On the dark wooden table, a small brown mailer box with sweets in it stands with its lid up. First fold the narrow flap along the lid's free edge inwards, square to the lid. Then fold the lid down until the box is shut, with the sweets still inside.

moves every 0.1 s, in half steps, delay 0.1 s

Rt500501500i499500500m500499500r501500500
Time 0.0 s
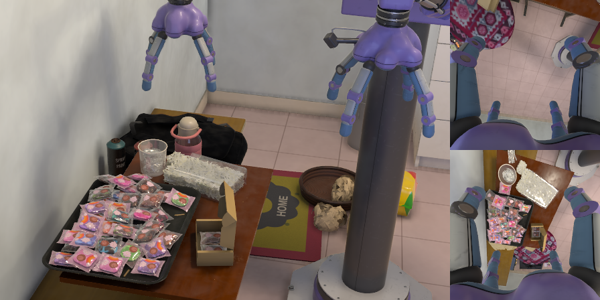C529 R474683671500600500574500432195t500390679i609500679m500609679r391500679 L578658574500600500426500567196t500610679i610500679m500390679r390500679

R499506498499498498500t500512500i488500500m500488500r512500500
R498514494496494495500
R494530489494488489500t500510499i490500499m500490499r510500499
R492546483491482484500t500506499i491500499m500491499r509500499
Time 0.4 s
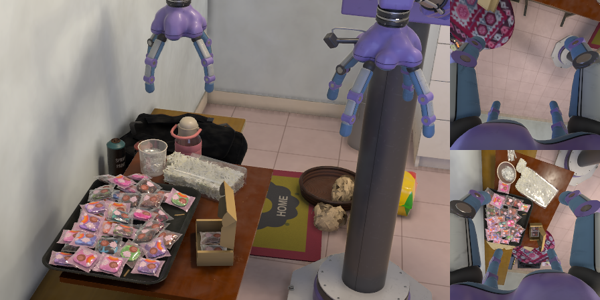C529 R474685670502600499576497435176t500402679i598500679m500598679r402500679 L579658574500600500426500567196t500610679i610500679m500390679r390500679

R495554476484478482500t500505500i496500500m500496500r504500500
R500556473480476480500t500505500i496500500m500496500r504500500
R503554470477478480500t500501501i489500501m500489501r511500501
R506554468473480480500t500501500i498500500m500498500r502500500
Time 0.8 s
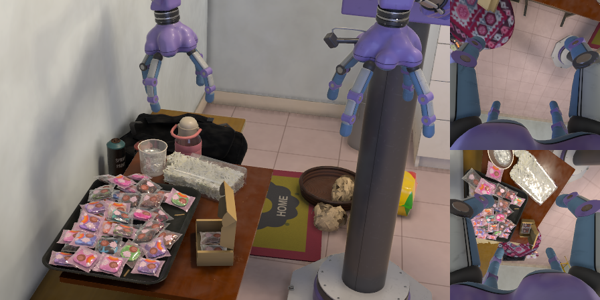C529 R474697665517598489584480449163t500409679i591500679m500591679r409500679 L579658574500600500426500568196t500610679i610500679m500390679r390500679

R510550467472482483500t500503501i494500501m500494501r506500501
R514544465469484486500t500502500i504500500m500504500r496500500
R518542464466486485500
R516538465466490488500
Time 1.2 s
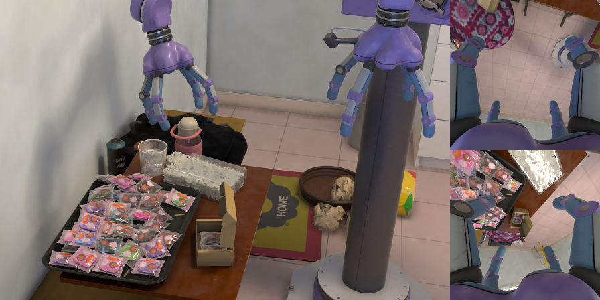C529 R477707658531591473586461467157t500411679i587500680m500587680r413500680 L578658574500600500426500568196t500610679i610500679m500390679r390500679

R519534466464492489500
R519532466463494490500
R520530467462496493500
R519526468462498496500
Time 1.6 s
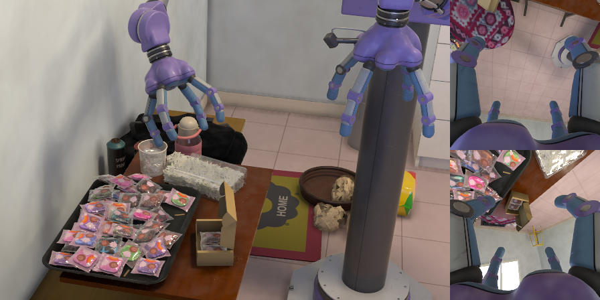C529 R481713650540579453584448484160t500410679i590500679m500590679r410500679 L578658574500600500426500568196t500610679i610500679m500390679r390500679

R519522468463502498500
R517518470462504499500
R518516471463508500500
R516514475462512503500
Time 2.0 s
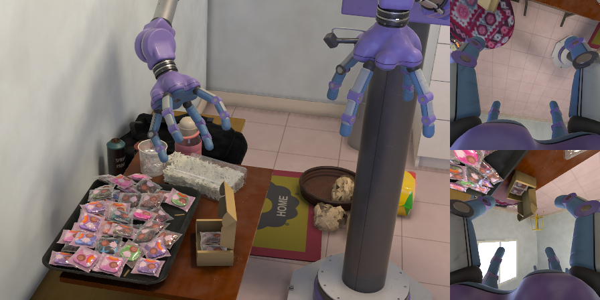C529 R485717643540563433583445498160t500410679i590500679m500590679r410500679 L578658574500600500426500568196t500610679i610500679m500390679r390500679

R516512478465514506500
R513510480467516510500
R512508483470520510500
R512508489471522512500
